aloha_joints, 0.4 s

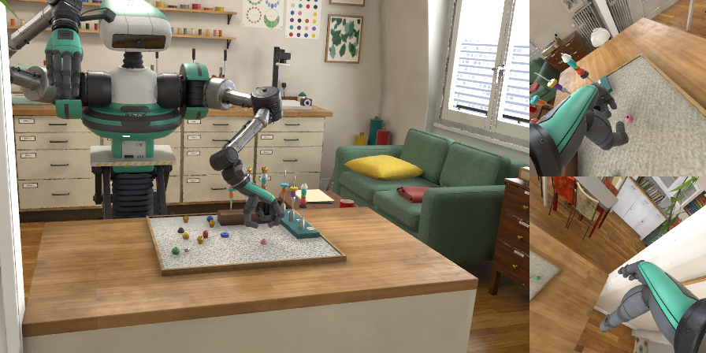R joints 111 40 -68 87 -107 96 -138, 576 -176 424, 0 0 -100, 100 0 0, 96, tips 15 -12 123, 21 106 124, 4 106 125, -13 107 122, -28 104 102. L joints 95 41 -111 85 59 -91 142, 578 303 50, 17 0 -99, -1 -100 0, 16, tips 17 -25 107, 17 -69 107, 6 -43 74, -10 -40 66, -22 -39 59. Torso joints 286. Base. Camera 1923 -144 563, -92 30 -25, 30 95 5
[1.659, 0.715, -1.930, 1.489, 1.034, -1.587, 2.485, 0.16, 0.017, -0.025, 0.107, 0.017, -0.069, 0.107, 0.006, -0.043, 0.074, -0.010, -0.040, 0.066, -0.022, -0.039, 0.059, 1.930, 0.704, -1.186, 1.515, -1.870, 1.682, -2.404, 1.00, 0.015, -0.012, 0.123, 0.021, 0.106, 0.124, 0.004, 0.106, 0.125, -0.013, 0.107, 0.122, -0.028, 0.104, 0.102, 0.286, 0.000, 0.000, 0.000]

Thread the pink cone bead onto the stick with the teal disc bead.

[1.637, 0.706, -1.930, 1.474, 1.021, -1.569, 2.494, 0.16, 0.017, -0.025, 0.107, 0.017, -0.069, 0.107, 0.006, -0.044, 0.074, -0.010, -0.040, 0.066, -0.021, -0.040, 0.059, 1.929, 0.704, -1.186, 1.513, -1.869, 1.682, -2.405, 1.00, 0.015, -0.012, 0.123, 0.021, 0.106, 0.124, 0.004, 0.106, 0.125, -0.013, 0.107, 0.122, -0.028, 0.104, 0.102, 0.286, 0.000, 0.000, 0.000]
